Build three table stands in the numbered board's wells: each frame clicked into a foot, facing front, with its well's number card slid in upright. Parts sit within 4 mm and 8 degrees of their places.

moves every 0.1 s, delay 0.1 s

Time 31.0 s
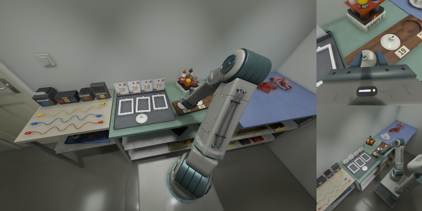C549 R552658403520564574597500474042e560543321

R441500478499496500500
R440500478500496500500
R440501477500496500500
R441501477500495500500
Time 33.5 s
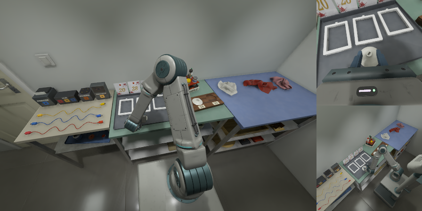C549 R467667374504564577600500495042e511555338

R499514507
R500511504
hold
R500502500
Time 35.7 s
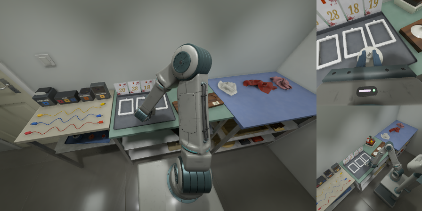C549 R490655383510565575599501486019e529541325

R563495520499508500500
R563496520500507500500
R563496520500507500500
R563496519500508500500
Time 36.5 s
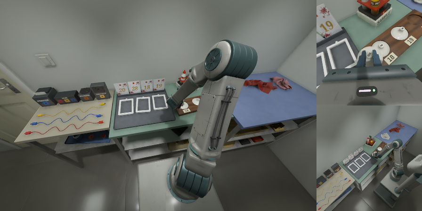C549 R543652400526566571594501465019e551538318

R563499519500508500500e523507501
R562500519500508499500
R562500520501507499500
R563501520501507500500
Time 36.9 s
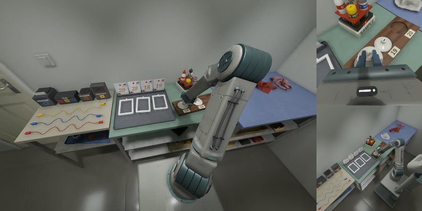C549 R570652408534566567589500455019e560542319

R563501519501508500500
R562502519501508499500
R561502519501507499500
R557503518501506500500
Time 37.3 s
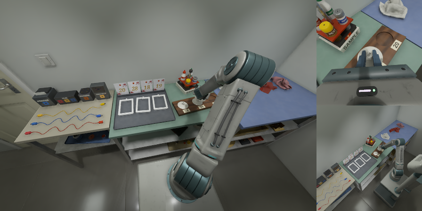C549 R597652416542565564584500445019e568548323

R550504516501505500500
R540509514500503499500
R530516512500502499500
R520520510
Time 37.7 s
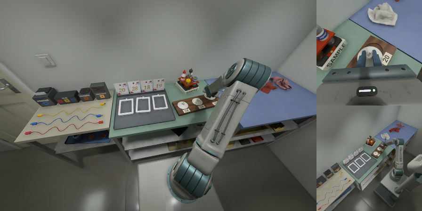C549 R616655423545564562580500440019e574556328

R512519506
R505513504
R501506502
hold
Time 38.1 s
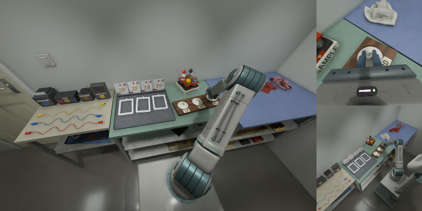C549 R621662426546564561580500440019e578562330

hold
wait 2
R503503505
R505506509
R504508508
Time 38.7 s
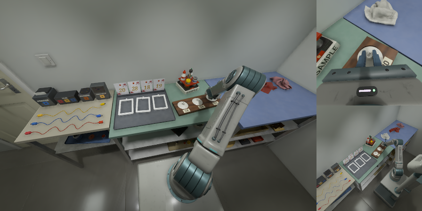C549 R622663427546564561580500440019e578563332

R503507504
R502506501
R501507501
R499506501
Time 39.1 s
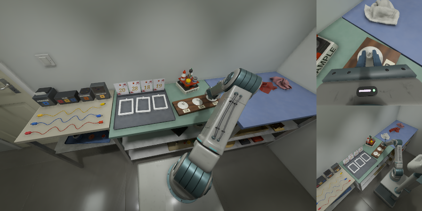C549 R623666429546564561580500440019e580566333

R499505500
hold
hold
hold
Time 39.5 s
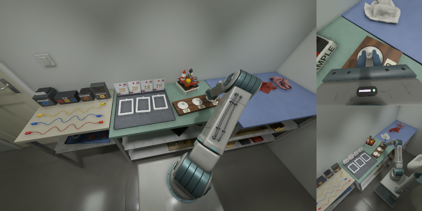C549 R623668429546564561580500440019e580567333

hold
hold
R500501500500500500511
hold
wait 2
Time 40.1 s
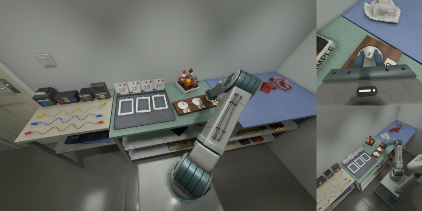C549 R623668429546564561580500440030e580567333

R499494499
R498486497
R496479496
R494477496500499500500
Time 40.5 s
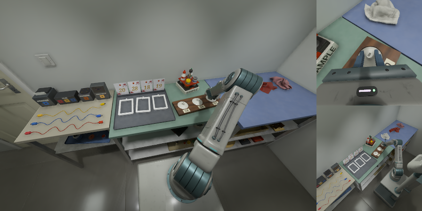C549 R622663428546564562580500440030e578563332

R487483497
R480492498499498501500
R468500499499496501500
R456502500499493500500
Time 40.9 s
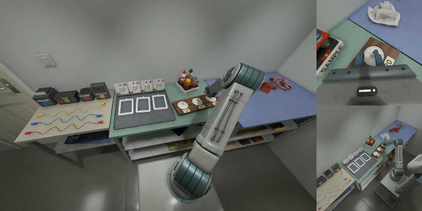C549 R614659427543565563582500443030e574558330

R444503500499491500500
R436503501499489501500
R433503501499488501500
R433503500499488501500e484494503
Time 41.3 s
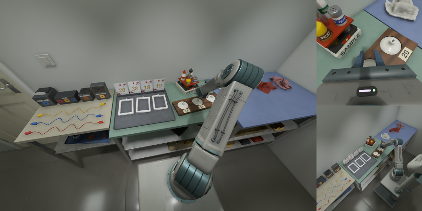C549 R588660427533566567590500456030e570555330

R433504500500488500500e482496505
R432503500500488500500e483498506
R433503500500488500500e484499507
R433503500500488501500
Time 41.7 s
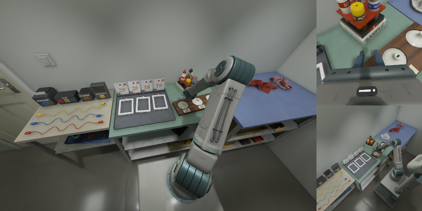C549 R560661427521566572596500472030e562553332

R433503500500487500500
R433503500501487500500
R433503500501488500500
R433503500501488500500
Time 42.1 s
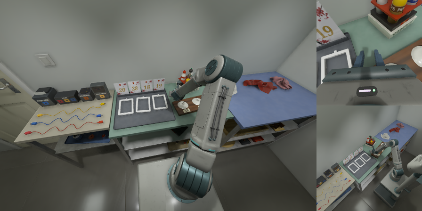C549 R531663427508566575599500490030e555555336

R433503500501488500500
R435503500502488500500
R440502500502490500500
R447502500502492500500
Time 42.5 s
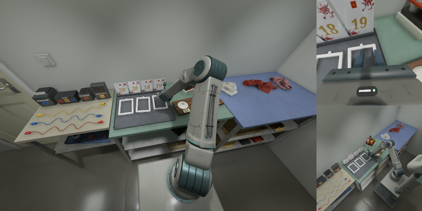C549 R504664427495564577600500506030e545558342

R457506499501494500500
R470513499501496500500
R482518500
R491519500500499501500
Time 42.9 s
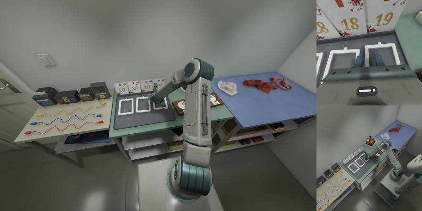C549 R490669427491563577599500512030e539564347

R496514500
R500507500
hold
hold
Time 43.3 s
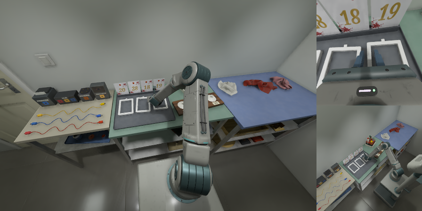C549 R489673427490563577599500513030e540567349

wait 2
R500501500
R500503499
R499505499500501499500
R499506499
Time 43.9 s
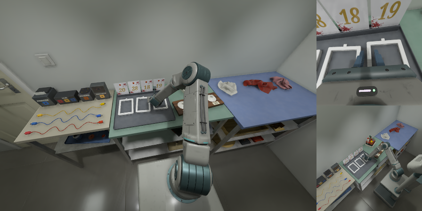C549 R489674427491563577599500512030e539568350

R499506500
R501505500
R501505500
R500506499
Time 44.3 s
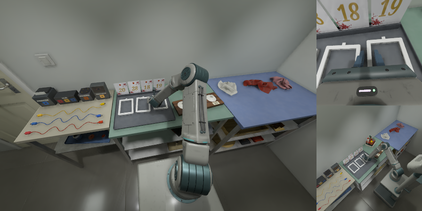C549 R489676427491563577599499512030e539570351

R500506500
R500506500e497503503
R500505500
R500500500
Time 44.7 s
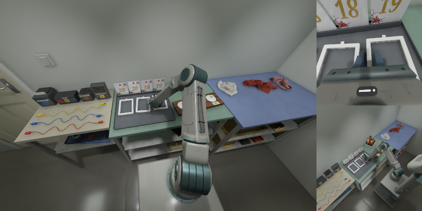C548 R489678427491562578599499512030e538571352

R500500500
R500500500
hold
hold
hold
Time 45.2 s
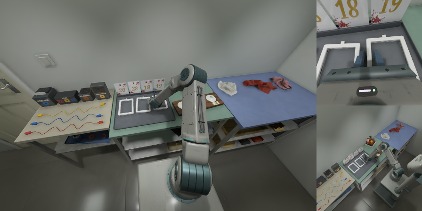C549 R489678427491563577599499512030e538571352

R500499500
hold
R500499500
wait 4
R500499500500500500470
hold
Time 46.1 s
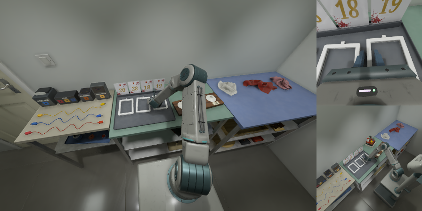C549 R489678427491563577599499512028e538571351

hold
hold
R500495499
R500486499
